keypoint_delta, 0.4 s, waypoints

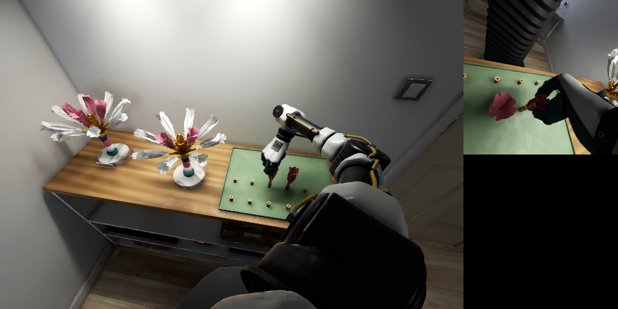R 172 626 513, 0 100 0, -68 0 -73, 22, tips 15 28 124, 24 64 126, 6 65 125, -10 40 66, -22 39 59. Base. Head -46 46. Camera 1552, 0 72 69, 100 0 0

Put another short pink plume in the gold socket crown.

R501497500488500488511500514t501512497i499494498m500495498r500500496l502501495 B500500500
